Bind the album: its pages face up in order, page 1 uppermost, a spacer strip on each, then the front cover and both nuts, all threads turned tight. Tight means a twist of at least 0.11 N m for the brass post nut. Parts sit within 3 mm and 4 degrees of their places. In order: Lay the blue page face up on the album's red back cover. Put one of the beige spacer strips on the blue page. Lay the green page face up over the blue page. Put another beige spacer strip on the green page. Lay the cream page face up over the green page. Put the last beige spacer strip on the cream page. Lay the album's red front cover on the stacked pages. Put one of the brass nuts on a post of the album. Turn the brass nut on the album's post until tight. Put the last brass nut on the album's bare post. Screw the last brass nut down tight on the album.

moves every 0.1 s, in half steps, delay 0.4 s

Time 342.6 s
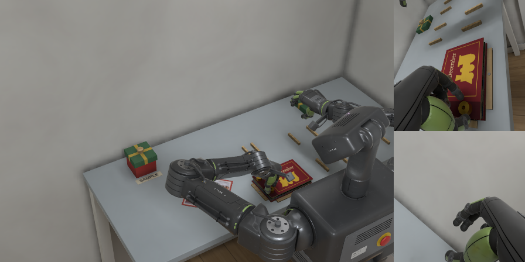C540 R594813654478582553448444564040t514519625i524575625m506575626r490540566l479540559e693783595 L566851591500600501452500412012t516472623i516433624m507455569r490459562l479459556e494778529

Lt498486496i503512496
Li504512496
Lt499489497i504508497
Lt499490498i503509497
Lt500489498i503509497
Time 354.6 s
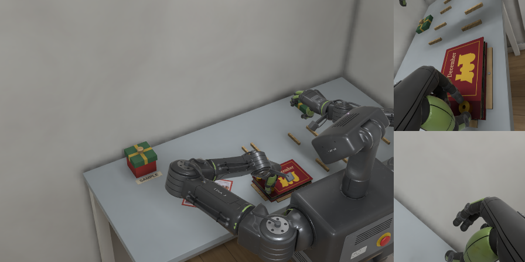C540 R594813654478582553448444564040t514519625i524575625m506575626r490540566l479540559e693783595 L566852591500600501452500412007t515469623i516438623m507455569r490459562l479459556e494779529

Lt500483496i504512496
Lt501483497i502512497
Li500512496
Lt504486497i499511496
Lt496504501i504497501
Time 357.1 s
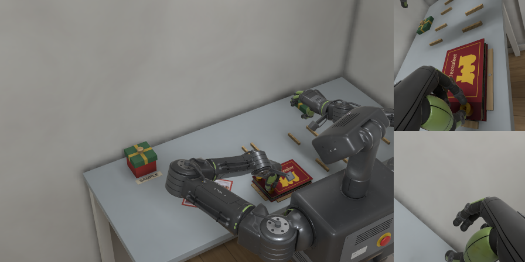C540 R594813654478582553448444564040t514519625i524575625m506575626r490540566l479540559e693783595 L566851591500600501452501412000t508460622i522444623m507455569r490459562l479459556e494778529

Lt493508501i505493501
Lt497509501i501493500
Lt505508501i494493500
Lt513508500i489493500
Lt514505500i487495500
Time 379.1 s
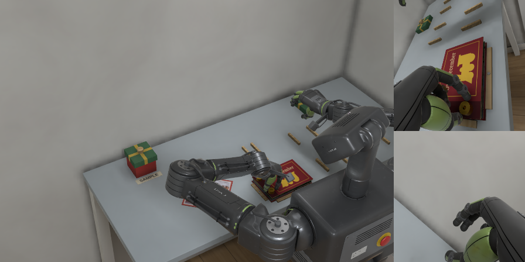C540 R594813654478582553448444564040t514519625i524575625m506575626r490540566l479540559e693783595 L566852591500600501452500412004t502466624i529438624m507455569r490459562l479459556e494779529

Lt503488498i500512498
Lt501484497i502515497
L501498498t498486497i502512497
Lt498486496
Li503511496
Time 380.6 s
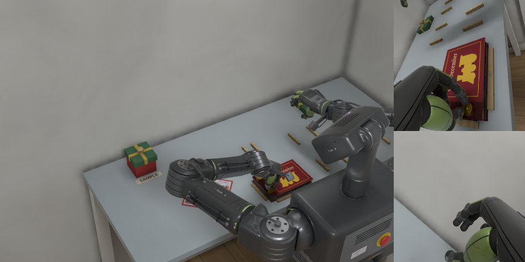C540 R594813654478582553448444564040t514519625i524575625m506575626r490540566l479540559e693783595 L566851592500600501452501412000t507455621i524446623m507455569r490459562l479459556e494779529

Lt507508500i493492500
Lt513508500i488493500
Lt513505500i488496500
Lt508499499i493502499
Lt503491498i498509498
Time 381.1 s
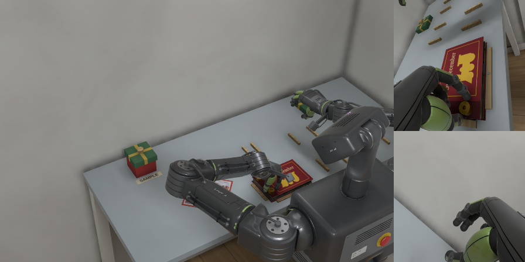C540 R594813654478582553448444564040t514519625i524575625m506575626r490540566l479540559e693783595 L566852591500600501452500412006t504467623i527437624m507455569r490459562l479459556e494779529

Lt501485497i501514497
Lt498486497i502513497
Lt498487497i502512497
Lt499487496i503512496
Lt499487496i503511496
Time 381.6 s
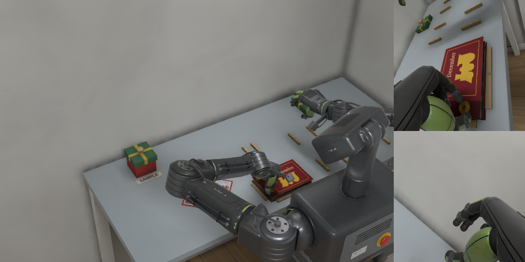C540 R594813654478582553448444564040t514519625i524575625m506575626r490540566l479540559e693783595 L566852591500600500452500412007t516469623i516438623m507455569r490459562l479459556e494779529

Li503508497
Lt499490498i504508497
Lt499489498
Lt499489498i502509497
Lt500489498i501510497
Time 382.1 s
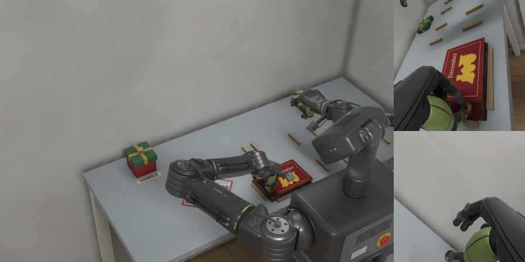C540 R594813654478582553448444564040t514519625i524575625m506575626r490540566l479540559e693783595 L566851591500600501452501412000t512462622i518443623m507455569r490459562l479459556e494779529

Lt494502501i504499501
Lt493505501i505496501
Lt493507501i506494501
Lt496508501i503494501
Lt503510500i495493500
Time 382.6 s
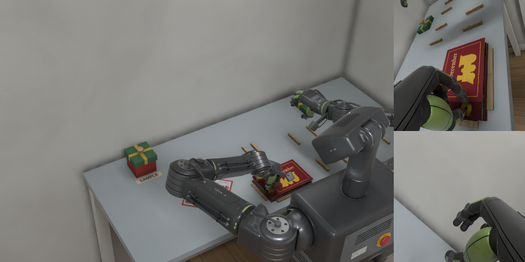C540 R594813654478582553448444564040t514519625i524575625m506575626r490540566l479540559e693783595 L566851591500600501452501412000t507458622i525446623m507455569r490459562l479459556e494778529

Lt511508500i489493500
Lt514506500i486495500
Lt511501500i491500500
Lt505494499i496506499
Lt502487497i501513497
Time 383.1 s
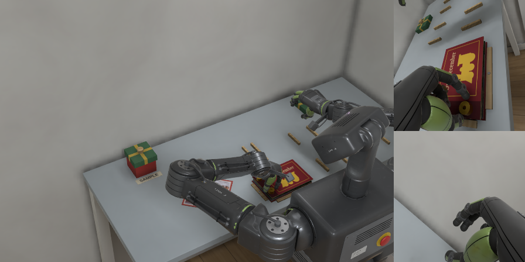C540 R594813654478582553448444564040t514519625i524575625m506575626r490540566l479540559e693783595 L566852591500600500452500412009t507469623i524435624m507455569r490459562l479459556e494779529

Lt501485496i502515496
Lt498487497
Li502511497
Lt497486496i503511497
Lt497485496i504511497
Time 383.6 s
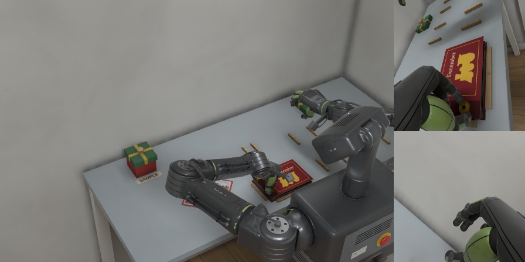C540 R594813654478582553448444564040t514519625i524575625m506575626r490540566l479540559e693783595 L566852591500600500452500412006t517468623i516438623m507455569r490459562l479459556e494779529

Lt497485496i504510497
L499506498t497489497i503508497
Lt497488497i502509497
Li502509497
Lt498488497
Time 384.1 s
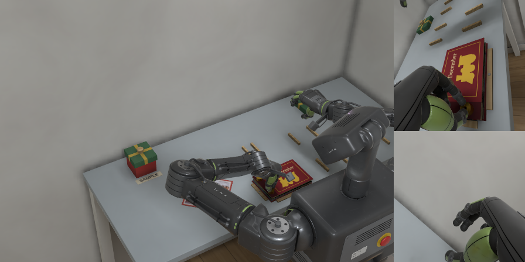C540 R594813653478582553448444564040t514519625i524575625m506575626r490540566l479540559e693783595 L566851591500600501452501412000t513462623i520443623m507455569r490459562l479459556e494778529

Lt491502500i504497501
Lt489504500i505495501
Lt492506500i505493501
Lt499509501i500493501
Lt508508500i492492500
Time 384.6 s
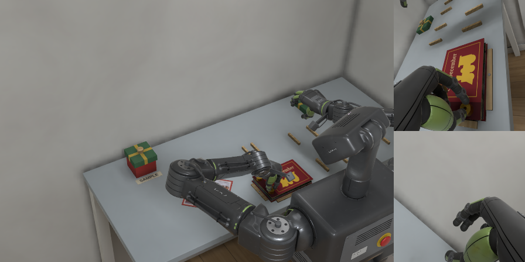C540 R594813653478582553448444564040t514519625i524575625m506575626r490540566l479540559e693783595 L566851591500600501452500412000t510460623i525446623m507455569r490459562l479459556e494778529

Lt514507500i487493500
Lt512503500i488497500
Lt507497499i494504499
Lt503490498i499511498
Lt501485497i502515497
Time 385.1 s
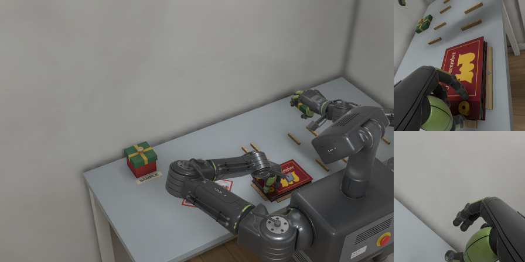C540 R594813654478582553448444564040t514519625i524575625m506575626r490540566l479540559e693783595 L566852591500600500452500412011t510471623i521433624m507455569r490459562l479459556e494779529

Lt498486497i502513497
hold
Lt498486496i503512496
Lt498486496i504512496
Lt497485496i504513496
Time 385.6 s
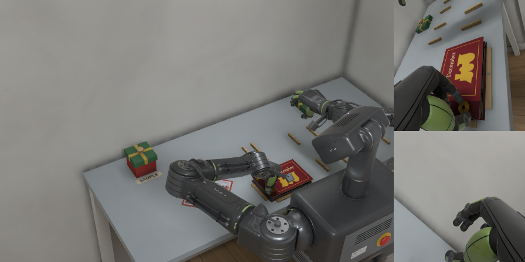C540 R594813654478582553448444564040t514519625i524575625m506575626r490540566l479540559e693783595 L566852591500600501452500413006t515468624i516438624m507455569r490459562l479459556e494779529

Lt497484496i504513496
Li503512496
Lt499489498i502509497
Lt499489498i500510497
Lt492501500i503498501
Lt490504500i504495501
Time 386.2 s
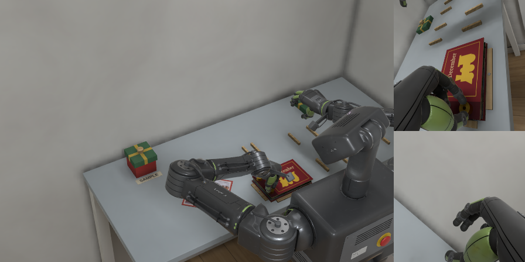C540 R594813653478582553448444564040t514519625i524575625m506575626r490540566l479540559e693783595 L566851591500600501452501412000t511462622i521444623m507455569r490459562l479459556e494779529

Lt491506500i506493501
Lt496508500i502494500
Lt506508500i495493500
Lt512508500i488493500
Lt514506500i487495500
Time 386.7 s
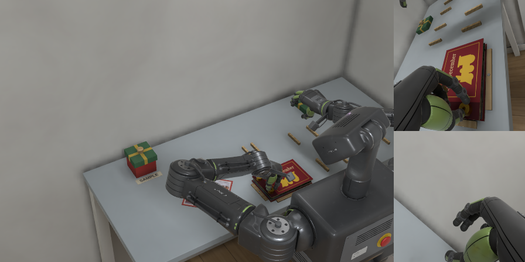C540 R594813654478582553448444564040t514519625i524575625m506575626r490540566l479540559e693783595 L566851591499600501452500412000t504461623i528442624m507455569r490459562l479459556e494779529

Lt509500500i491500500
Lt504492499i497508499
Lt501486497i501514497
Lt501485496i502514496
Lt498487496
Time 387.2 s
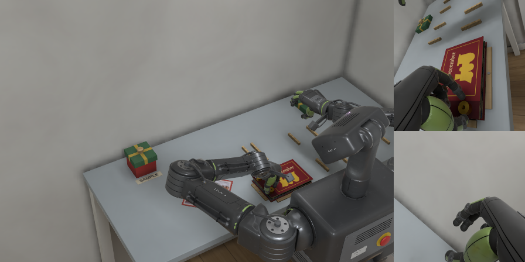C540 R594813654478582553448444564040t514519625i524575625m506575626r490540566l479540559e693783595 L566852591500600501452500412013t515472623i517433624m507455569r490459562l479459556e494779529

Lt498487496i503512496
Lt497486496
Lt497485496i504513496
Lt497485496i504513496
Lt498485497i503511497
Lt499489498i502509497
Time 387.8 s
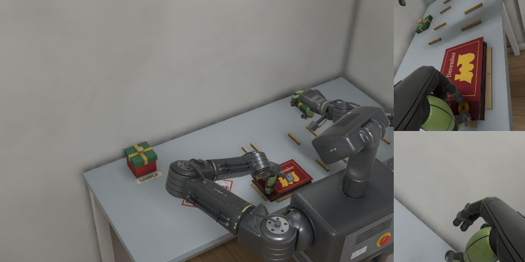C540 R594813654478582553448444564040t514519625i524575625m506575626r490540566l479540559e693783595 L566852591500600501452500412006t514468623i517439623m507455569r490459562l479459556e494779529

Lt499488498i501509498
Li500509497
Lt498495499i501504499
Lt492502500i504498500
Lt490505500i506494501
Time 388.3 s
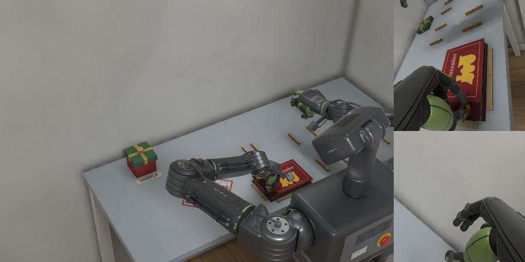C540 R594813653478582553448444564040t514519625i524575625m506575626r490540566l479540559e693783595 L566851591500600501452501412000t511461623i524444623m507455569r490459562l479459556e494778529

Lt492507500i504492501
Lt500510500i498492501
Lt509509500i490492500
Lt513507500i488494500
Lt499499500i501501500
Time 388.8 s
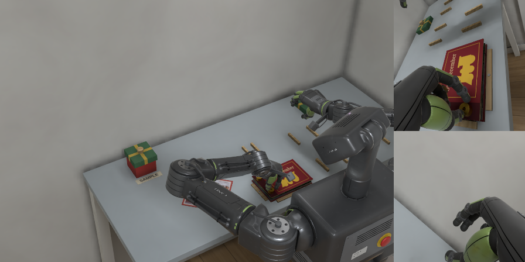C540 R594813654478582553448444564040t514519625i524575625m506575626r490540566l479540559e693783595 L566851591499600501452500412000t503461623i529442624m507455569r490459562l479459556e494778529

Lt501501501i499501501m500501503r500500502l500501501
Lt504502501i496500501m500501505l500502503
Li493499501r500500502
Lt503505500i496496500r500500502l500501502
Lt501504500i498497500
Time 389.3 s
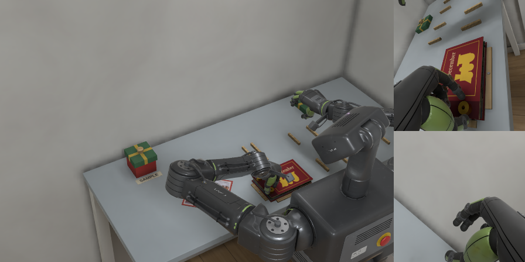C540 R594813654478582553448444564040t514519625i524575625m506575626r490540566l479540559e693783595 L566852591500600501452500412010t509470624i523434625m507456570r490459562l479459556e494779529

Lr500501501
Lr500501501
hold
hold
L499496498
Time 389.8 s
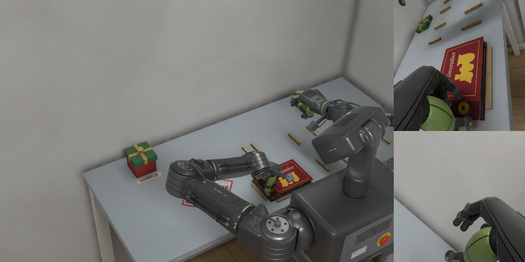C540 R594813654478582553448444564040t514519625i524575625m506575626r490540566l479540559e693783595 L566852591500600500452500412018t515476625i515430625m507456574r490460566l479461559e494779529

L499492498
L501486498e501486502
L501482498e503480503
L501484498e500488500
Le500496500
L499496496
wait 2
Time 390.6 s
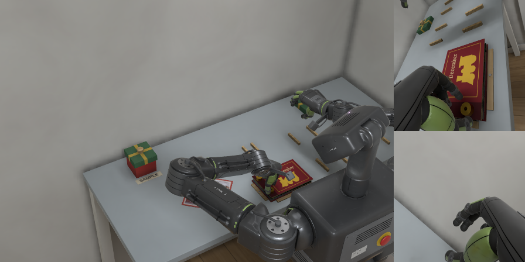C540 R594813654478582553448444564040t514519625i524575625m506575626r490540566l479540559e693783595 L566850591500600501452500412018t515476625i515430625m507456574r490460566l479461559e494776529

Lt500501500i500498500m500500501
Lt500509502i501489502m499500511
Lt500521501i502480501m498486534
Lt500528499i505472499m498461546
Lt500525497i507476497m499442535
Lt500516497i506486498m502459515
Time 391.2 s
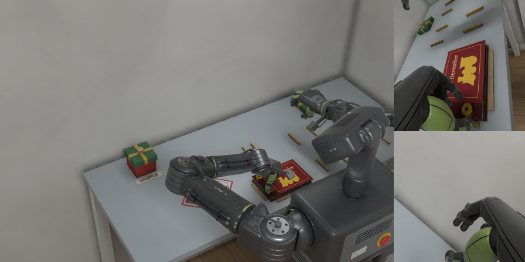C540 R594813654478582553448444564040t514519625i524575625m506575626r490540566l479540559e693783595 L566849591500600501452500412020t515477625i515429626m507457575r490460566l479461559e494776529

Li503495499m502477501
Lm501490499
hold
Lm500497500
hold
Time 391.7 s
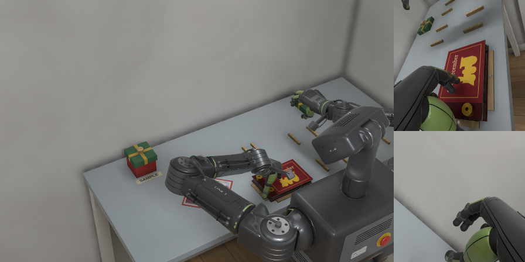C540 R594813654478582553448444564040t514519625i524575625m506575626r490540566l479540559e693783595 L566849591500600500452500412095t515510624i523395625m505404626r490460566l479461559e494776529

hold
L499498498500480500500t500490501i500505501m500506500
L499498498500458500500t500483501i500512501m500512500
L501498498501450498500t500485501i500513500m500512500
L502498499501448498500t500487500i500511500m500512500
L503498497500448500500t500486500i500511500m500512500e524516524
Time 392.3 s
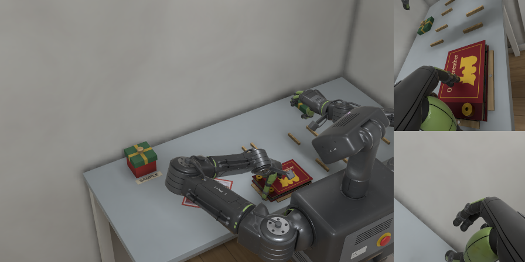C540 R594813654478582553448444564040t514519625i524575625m506575626r490540566l479540559e693783595 L566849591499600500453500412096t515512623i523395625m506394625r490460566l479461559e494777529

L501498498500450500500t500486500i500512500m500512500
L501498498500450500500t500488500i500511500m500512500
L499500498500448500500t500491500i500512500m500512500e535510529
L499498498500448500500t500498500i500505500m500511500
L501498498500450500500t500498500i500505500m500505500
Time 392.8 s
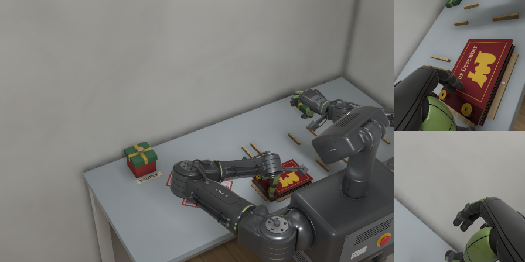C540 R594813654478582553448444564040t514519625i524575625m506575626r490540566l479540559e693783595 L566849591500600501499501400057t515487624i523415626m506414625r490460566l479461559e499783534

L501498496500450500500m500501500
L501500498500450500500t501490498i500507499m500503499r500500498l500500499
L501498498500450500500t500497499i500502499m500502499r499500500l501500500e545512525
L501500498500452500500t501491498i500505499m500506499r500499498l501500498
L499502498500470500500t500504501i500498501m500499501r500500501l500500501
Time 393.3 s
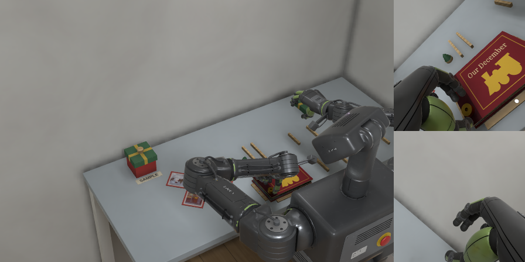C540 R594813654478582553448444564040t514519625i524575625m506575626r490540566l479540559e693783595 L566849591500600501545501411033t515477624i523428626m506429625r490460566l479461559e508787541

L499506498
L499508496
L499508496
L499508496498500499500
L499508498
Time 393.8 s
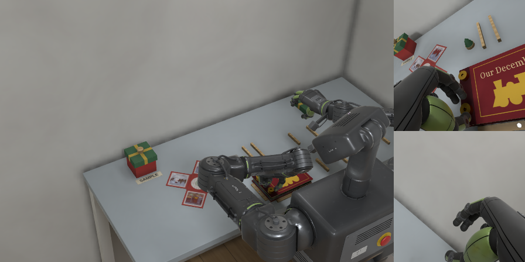C540 R594813654478582553448444564040t514519625i524575625m506575626r490540566l479540559e693783595 L566850591500600501575500434025t516472624i523432625m506432625r490460565l479461559e515790544

L501504498
hold
hold
hold
L497498497t500495500i500506500m500505500
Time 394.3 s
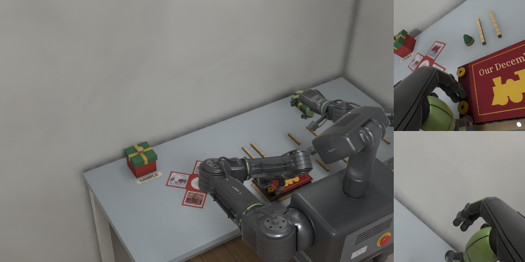C540 R594813654478582553448444564040t514519625i524575625m506575626r490540566l479540559e693783595 L566852591500600499575500434030t515475624i523431626m506430625r490460566l478461560e515792544

L494498498502500501500
Lt500495500i500507500m500505500
L499496498t500496500i500507500m500505500
Lt500501500i500507500m500505500
Li500502499m500505500
Lm500505500
Lm500506500
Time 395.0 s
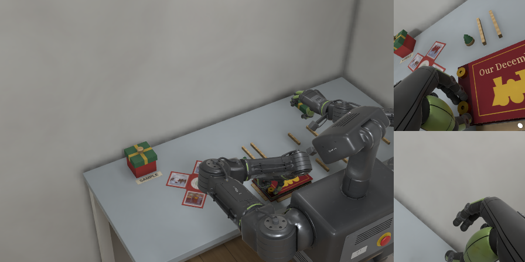C540 R594813654478582553448444564040t514519625i524575625m506575626r490540566l479540559e693783595 L566852591500600500575500434019t515471624i523438626m506436626r490460566l478461560e515792544

Lt500494499i500504499m500502499
Lt501485496i499508498m500505496r500499498l501499498
Lt502478493i498512496m500509494r500500497
L501498498t501484495i498508497m500507496r500500497l501500497
Li498508497m500506497r500500497l500500498
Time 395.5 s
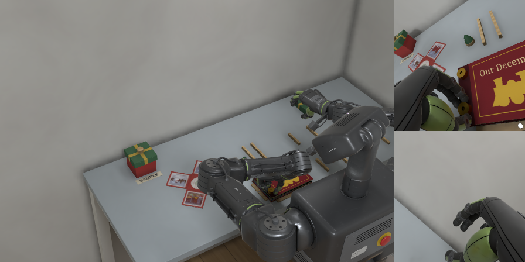C540 R594813654478582553448444564040t514519625i524575625m506575626r490540566l479540559e693783595 L566852591500600500575500434016t515473624i524440625m506442626r490460566l478461560e515792544

Lr500500497l500500498
Lr500500497l500500498
hold
Lr500499497l501499498
L501498498501510498500
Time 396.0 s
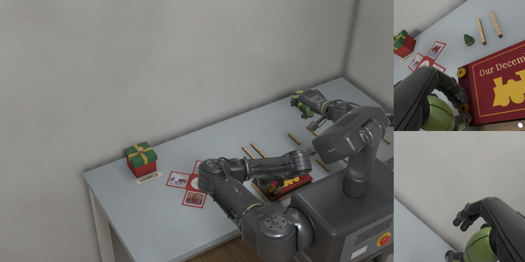C540 R594813654478582553448444564040t514519625i524575625m506575626r490540566l479540559e693783595 L566852591500600500575500434013t515470624i524442625m506443625r490460562l479460557e515792544

L501498498500528500500r500499498l500499498
L501496498500542500500t501483495i499510497m499508497r499499498l500500498
L501496498500546500500t500481494i498511496m499508496l500499498e469478485
L502498499502546501500t500479493i498513496m500509496r500499499l500499499
L502498499502546501500t498479493r500499499
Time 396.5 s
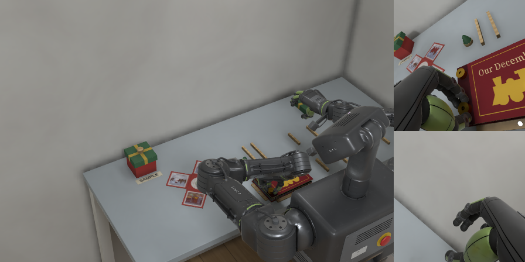C540 R594813654478582553448444564040t514519625i524575625m506575626r490540566l479540559e693783595 L566852591500600500569500427013t516470624i523441625m506442625r490459558l479459553e513791543

L502496499501546498500r500499499
L502496499501546498500i497512495
L503496497500536500500e479484486
L503496497500520500500
hold
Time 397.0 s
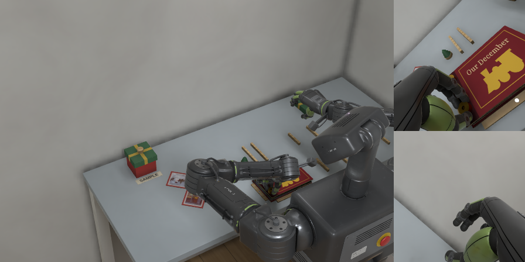C540 R594813654478582553448444564040t514519625i524575625m506575626r490540566l479540559e693783595 L566852591500600500533500405012t518469624i525442626m506443625r490458556l478458551e504787538

hold
Lt495479492m500508496
L499498498500500500500
hold
hold
hold
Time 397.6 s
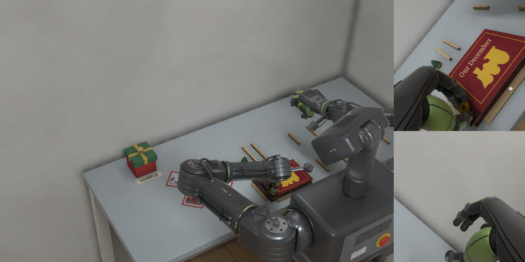C540 R594813654478582553448444564040t514519625i524575625m506575626r490540566l479540559e693783595 L566852591499600500516500401012t519469624i524441626m506443625r490457556l478458551e501785536

Lt496488496i498508497m500505498
Lt499498500i500501500m500501500
Lt500502500i500498500m500498500
Lt500503500i500496500m500496500
Lt499507500i500490500m500489500r500501501l500501501
Lt497508500i500491500m500487500r500503503l500500503
Lt497503500i499495500m500492500r500502506l501502505
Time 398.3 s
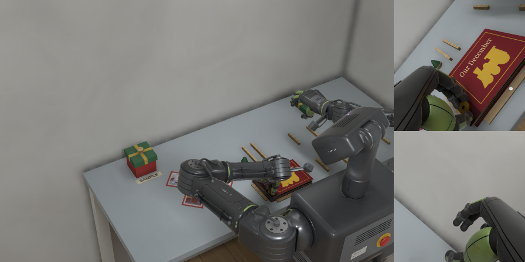C540 R594813654478582553448444564040t514519625i524575625m506575626r490540566l479540559e693783595 L566852591499600500517500401014t519470624i525440626m506443625r490457556l478458551e501785536

Lt498499500m500498500l500501503
Lt499498500r500500503l501502503
Lt499499500r500500502l501501503
Lr500500502
Lr500500502l500500502
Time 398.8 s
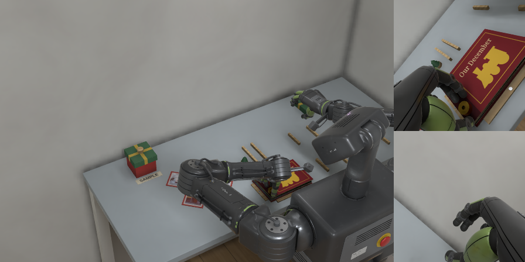C540 R594813654478582553448444564040t514519625i524575625m506575626r490540566l479540559e693783595 L566852591499600500516500401032t516477624i524430626m506430625r490460561l479460555e501785536

Lr500500502
Rt501492500i500508500m500508500 L501490498t500509500i500491500m500491500r500500502l500500501
R499504496t501490500i500510500m500510500 L503472497501500498500t500515500i500485500m500485500
R499506496 L489460495502498501500
R499504496 L450468492507496504500
R499498498t500499499 L418478487512494508500e449482452
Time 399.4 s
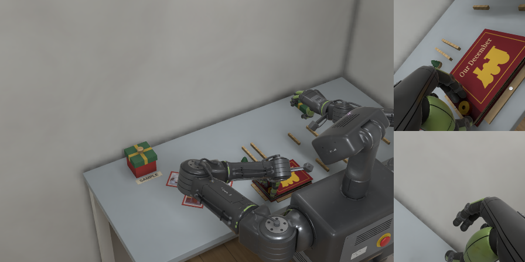C540 R594813654478582553448444564041t515519625i524575625m506575626r490540566l479540559e693783595 L566852591499600500516500401031t515476624i524430626m506430625r490460565l479461559e501784536

L403482484516492511500e446482443
L401480484516492511500e449484439
L404474485514492510500e451486434
L406468485514492510500e454482430
L406464485516492511500e459480428
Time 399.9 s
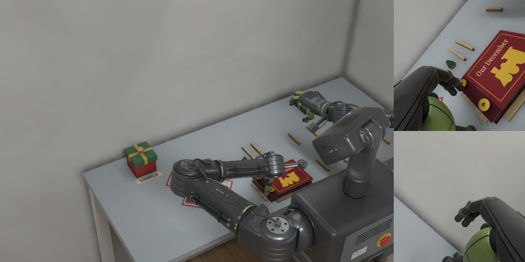C540 R594815653478582553448444564060t515510624i524584625m506584626r490540566l479540559e693783595 L554845590496600507520507402060t515491624i524416626m506416625r490460566l479461559e491779527

L404464485514492508500
L405464483514492508500
L406460485516492509500
L406462485516494509500e479492421
L406462485514494508500e482490420
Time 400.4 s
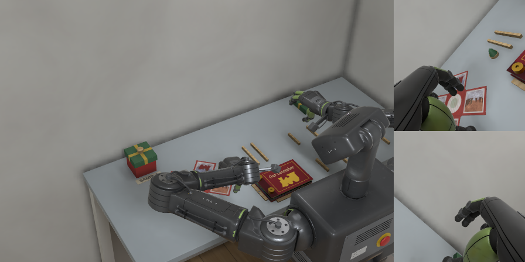C540 R594815653478582553448444564060t515510624i524584625m506584626r490540566l479540559e693784595 L527837586485597520525523406060t515491624i524416626m506415625r490460566l479461559e479775507

L406462485514492508500e488498426
L406462485516492509500e491500424
L407466483516492509500e495506430
L408462486516492509500e499502439
L412466487515494506500
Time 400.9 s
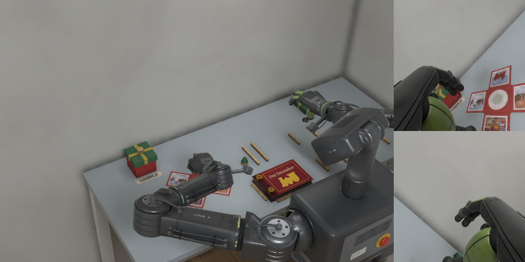C540 R594814653478582553448444564060t515510624i524584625m506584626r490540566l479540559e693783595 L501827583476592532529538412060t515491624i524416626m506415625r490460566l479461559e473773485

L422470488513494506500
L445476490511496505500
L469486493
L488494497
hold
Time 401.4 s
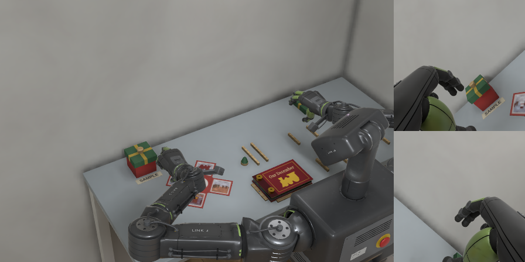C540 R594814653478582553448444564060t515510624i524584625m506584626r490540566l479540559e693784595 L478819581468585542531551420060t515491624i524416626m506415625r490460566l479461559e473774471

L502496501502498501500
hold
hold
hold
hold
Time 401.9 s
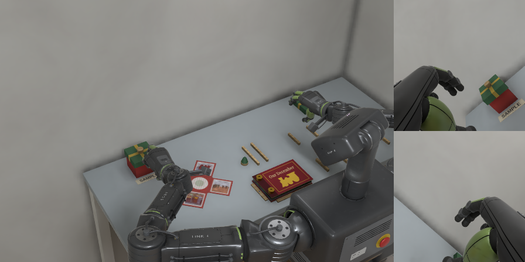C540 R594815653478582553448444564060t515510624i524584625m506584626r490540566l479540559e693784595 L469815580466582545531555423060t515491624i524416626m506415625r490460566l479461559e473775466

hold
hold
hold
hold
hold
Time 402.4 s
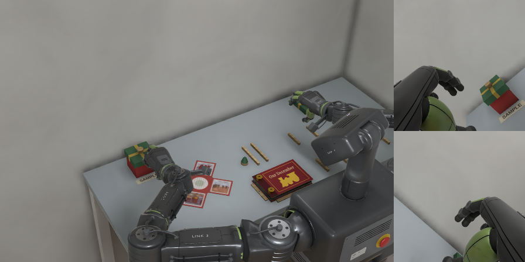C540 R594814653478582553448444564060t515510624i524584625m506584626r490540566l479540559e693784595 L470815580465582545532556423060t515491624i524416626m506415625r490460566l479461559e473775466

hold
hold
hold
hold
hold
